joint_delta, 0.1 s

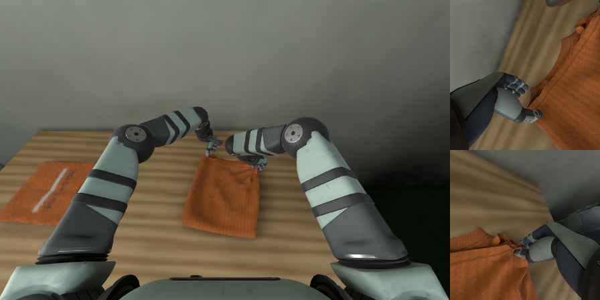R joints 101 -5 38 75 68 -2 51, 541 -142 37, -3 4 -100, 47 -88 -5, 0, tips 13 30 105, 18 43 106, 3 42 107, -11 38 102. L joints 94 4 57 52 51 -14 -55, 602 66 65, -32 12 -94, -87 34 35, 48, tips 12 -9 104, 18 -70 105, 3 -70 105, -11 -70 102. Torso joints 762. Base. Head 0 52. Camera 132 0 688, 61 0 -79, 0 -100 0

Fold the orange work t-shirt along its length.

R498500498496498500497501t506542473i496474485m502485491r500501500 Lt500501500i500500500m500500500r500500500 B500500500 E501500
